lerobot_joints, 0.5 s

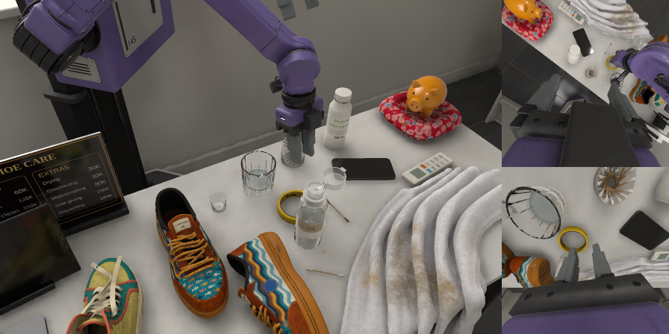R joints 137 -13 3 87 10 -47 58, 587 -177 124, 16 -13 -98, 53 84 -2, 28. L joints 165 10 36 102 -12 -49 41, 518 28 355, 44 -24 -86, -29 -95 12, 94. Torso joints 675. Camera 676 -818 721, -22 67 -71, 95 30 0
{"right_j1.pos": 136.9, "right_j2.pos": -13.5, "right_j3.pos": 2.8, "right_j4.pos": 87.4, "right_j5.pos": 10.4, "right_j6.pos": -47.3, "right_j7.pos": 57.8, "right_grip.pos": 30, "left_j1.pos": 165.0, "left_j2.pos": 9.8, "left_j3.pos": 36.0, "left_j4.pos": 102.2, "left_j5.pos": -12.3, "left_j6.pos": -49.3, "left_j7.pos": 41.3, "left_grip.pos": 100, "t1.pos": 675.2}

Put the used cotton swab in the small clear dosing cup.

{"right_j1.pos": 114.4, "right_j2.pos": -12.2, "right_j3.pos": -2.1, "right_j4.pos": 61.0, "right_j5.pos": 6.8, "right_j6.pos": -50.5, "right_j7.pos": 68.4, "right_grip.pos": 30, "left_j1.pos": 165.0, "left_j2.pos": 9.8, "left_j3.pos": 36.0, "left_j4.pos": 102.2, "left_j5.pos": -12.2, "left_j6.pos": -49.4, "left_j7.pos": 41.3, "left_grip.pos": 100, "t1.pos": 675.4}
